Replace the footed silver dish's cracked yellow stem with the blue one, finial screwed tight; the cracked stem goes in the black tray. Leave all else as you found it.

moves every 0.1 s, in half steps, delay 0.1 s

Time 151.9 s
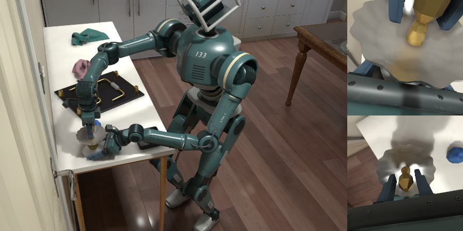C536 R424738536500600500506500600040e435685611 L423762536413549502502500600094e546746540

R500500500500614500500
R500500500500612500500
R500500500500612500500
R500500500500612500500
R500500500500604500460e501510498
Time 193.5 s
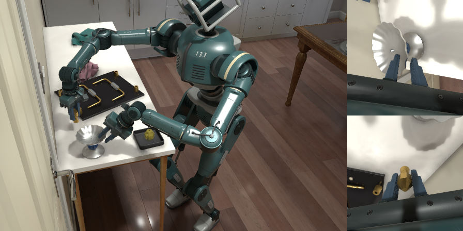C536 R400738568500600500461500408027e423679640 L437743534434575507574567492024e544716508

R513438482500478500500
R519454472500464500500 L507492497
R524472466500452500500 L517484497500500500540
R528486461502446501500 L532472496502498501540
R527494458500442500500 L545470495506494502540
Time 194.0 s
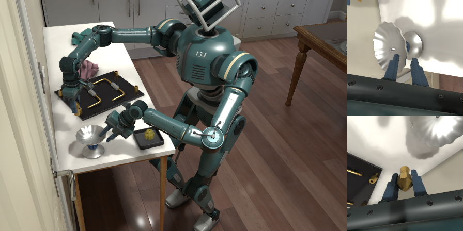C536 R406727561500600500496500400027e425675633 L440740534433574507574567492035e546716506

R528498456500440500500 L556486493519482504540
R528498456500442500500 L558508494533470509540
R530498457500442500500 L534526500548458509540
R530498457500440500500 L507532505559450507540e535564534
R528500456500440500500 L487534508563448508539e520568545
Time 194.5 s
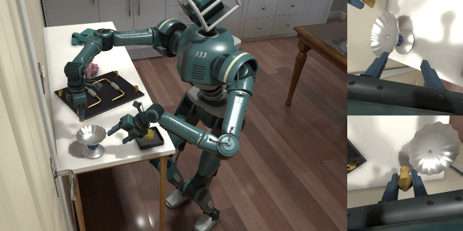C536 R413727549500600500549500413027e429675623 L451742533426567510565566537080e560726507

R528498456500442500500 L484534506565448509500
R529498459500444500500 L482534505565446509500
R526498462500448500500 L482534505565446509500
R523498467498454499500 L482534505565446509500
R519498472498460499500 L481534503563448508500
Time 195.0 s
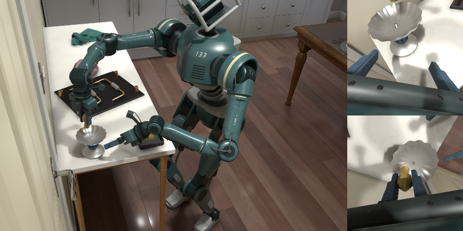C536 R421727539500600500585500447027e434675612 L446751534417555507527529592110e564742523

R516498477500468500500 L462532502553458505500
R511500484500476500500 L440530502538468505500
R506500487500484500500 L424526503520482502500
R503500492500492500500 L422520504507492500500
R502498497500496500500 L436514501
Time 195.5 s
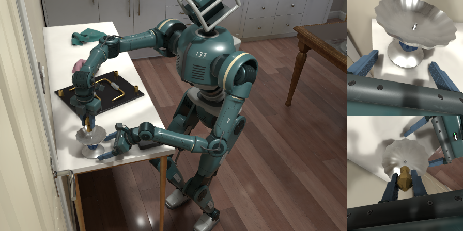C536 R423726534500600500594500465027e437675608 L430759535414550502502499600110e551747538

L454516502
L472514502
L483512500499502502460
L490510500500502500460
L496508499500500500460
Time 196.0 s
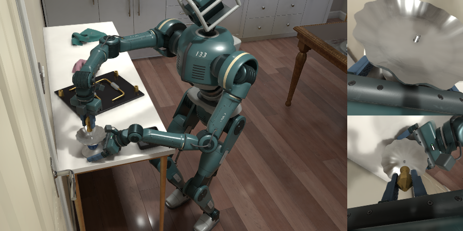C536 R424726534500600500594500466027e437675608 L423762535413550502502500600100e545745539

R498502499 L497510500501500498460
L498510499501502498490
L498510499500502497490
L498510499500500497490
hold
hold
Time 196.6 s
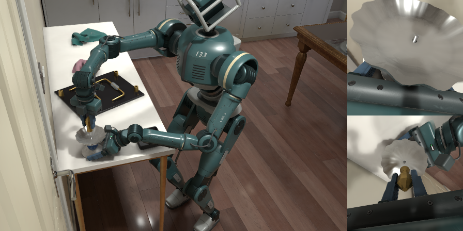C536 R423726534500600500594500466027e437675608 L423762535413549502502500600094e545745539

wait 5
R497502500
hold
hold
R498500499
R498502499
R500510500
R502520504
R501532506
R501538506
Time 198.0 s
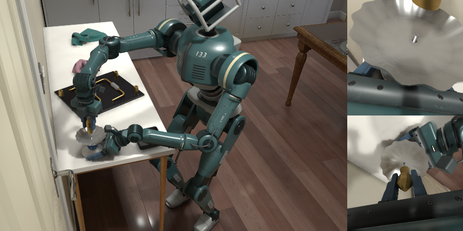C536 R424730535500600500594500466027e436677609 L423762535413549502502500600094e545745539

R500534503
R500526500
R498518499
R498516499
R500514500
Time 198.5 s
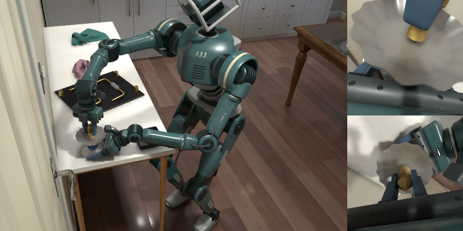C536 R424737535500600500594500466027e436680609 L423762535413549502502500600094e545745539

R500512500
hold
hold
R498504499500544500500
R498504499500588500500
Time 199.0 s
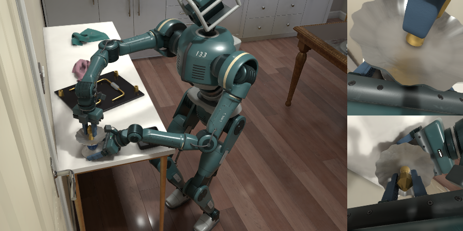C536 R424738536500600500589500455027e436681610 L423762535413550502502500600094e545745539

R500504497502610501500
R501504498502614501500
R501504498502614501500
R501504498502612501500
R501504498502614501500e500494497
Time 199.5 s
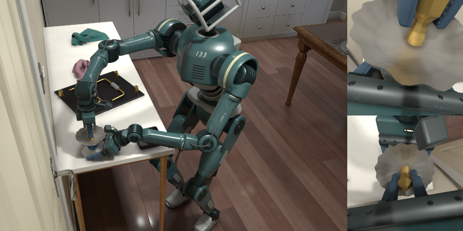C536 R424738536500600500508499400027e436681610 L423762535413549502502500600094e545745539

R502504497502614501500
R501504496502614501500
R501504496502614501500
R501504496502614501500
R501504496502614501500
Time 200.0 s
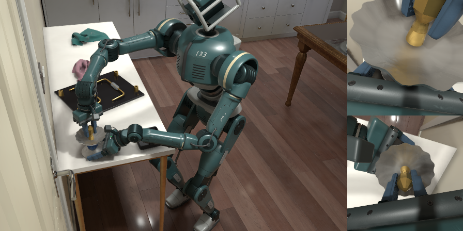C536 R424738536500600500418500443027e435680610 L423762535413549501501500600094e545745539

R501504496502614501500
R501504496500614500500
R501504496500614500500
R499504494500614500500
R499504494500614500500
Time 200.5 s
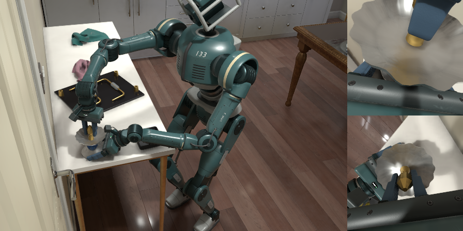C536 R424738536500600500409500542027e435680610 L423762535413549501501500600094e545745539

R498504496500614500500
R498504496500614500500
R498504496500614500500
R498504496500614500500e505492493
R497504498500614500500
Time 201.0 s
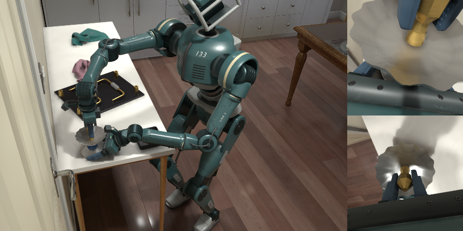C536 R424738536500600500490500600027e436679610 L423762535413549501501500600094e544745539

R497504498500614500500
R497504498500614500500
R497504498502614501500
R496502499502614501500
R497502500502614501500
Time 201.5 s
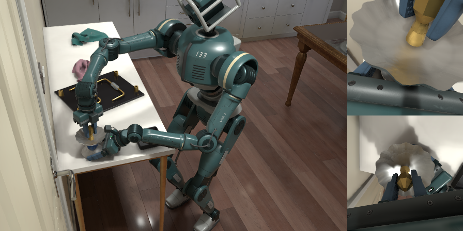C536 R424738535500600500581500559027e436678609 L423762535413549501501500600094e544745539

R497504500502604501513
R497504500502566501500
R498502499500526500500
hold
R500500500
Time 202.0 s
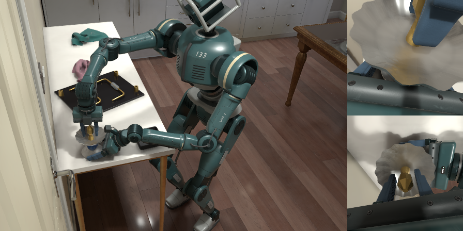C536 R424738535500600500599500512040e436678609 L423762535413549501502500600094e545745539

hold
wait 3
R498500499500454500500
R498500499500408500500
R500502500501390498500
R500502500501388498500
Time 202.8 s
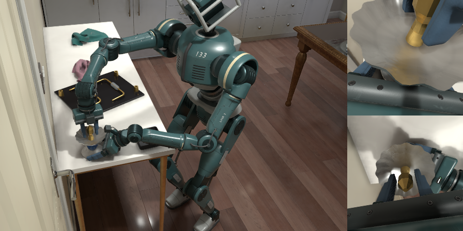C536 R424738535500600500580500560040e436678609 L423762535413549501502500600094e545745539

R500502500500386500500
R500502500500386500500
R500500500500388500500
R498500499500388500500
R497500500500386500500
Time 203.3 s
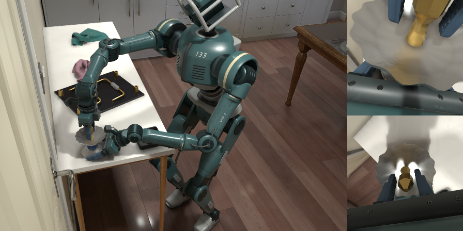C536 R424738535500600500488500599040e436679609 L423762535413549501502500600094e545745539

R497502500501386498500
R500502500501388498500
R501500498498388499500
R498500499498386499500
R497500500500386500500
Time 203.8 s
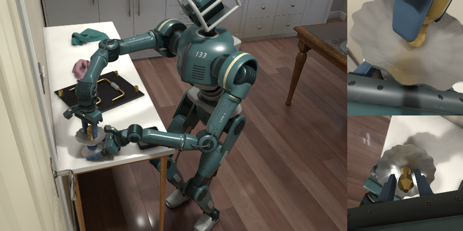C536 R424738535500600500408500539040e436680609 L423762535413549501502500600094e545745539

R500502500500388500500
R500500500501388498500
R498500499501388498500
R498502499500386500500
R500502500500386500500
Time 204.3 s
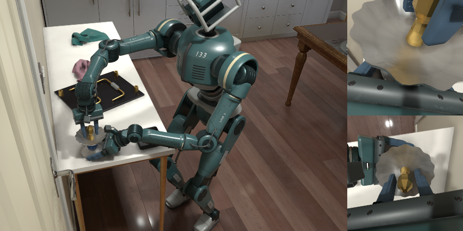C536 R424738535500600500420500441040e436680609 L423762535413549501502500600094e545745539

R500500500501388498500
R498500499501388498500
R498502499500386497500
R500502500498386499500
R499502502500388500500
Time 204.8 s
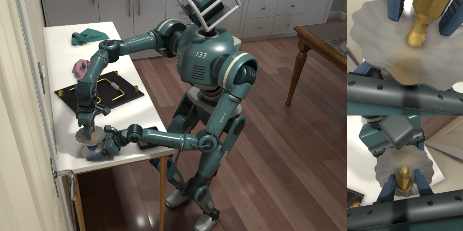C536 R424738535500600500511500401040e436681609 L423762535413549501502500600094e545745539

R500500500500388500500
R498500499501388498500
R498500499501388498500
R500502500500394500460
R500502500500432500500
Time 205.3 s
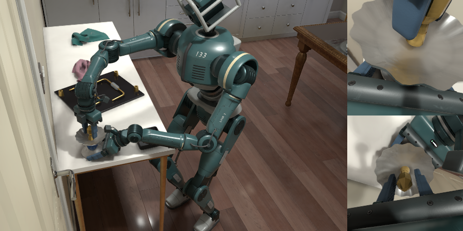C536 R424738535500600500590500457038e436681609 L423762535413549501502500600094e545745539

R497500500500474500500
R498500499
hold
hold
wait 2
R500500500500546500500
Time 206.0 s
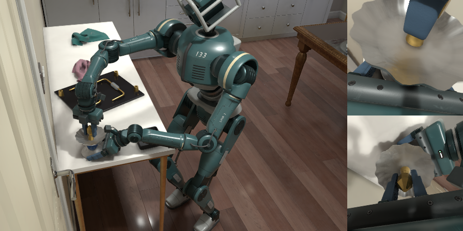C536 R424738535500600500595500468027e436681609 L423762535413549501502500600094e545745539

R500500500500592500500
R500500500500610500500
R501500498500612500500
R501500498500612500500e500494497
R501500498499612502500
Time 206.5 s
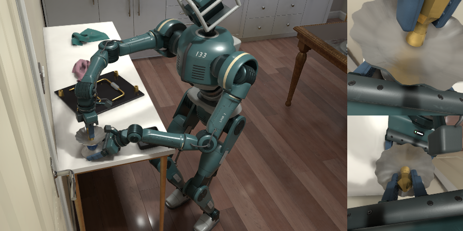C536 R424738536501600500529500404027e436681609 L423762535413549501502500600094e545745539

R501500498500612503500
R501500498502614501500
R500500497502614501500
R500500497502612501500
R500500497502612501500
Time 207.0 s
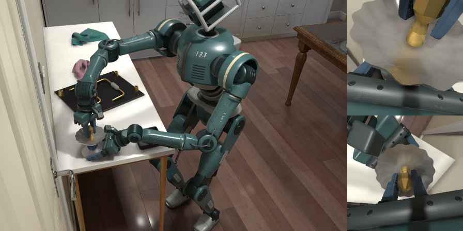C536 R424738536500600500432500427027e436680610 L423762535413549501502500600094e545745539

R500500497502614501500
R500500497502614501500
R500500497502612501500
R500500497502612501500
R500500497502614501500
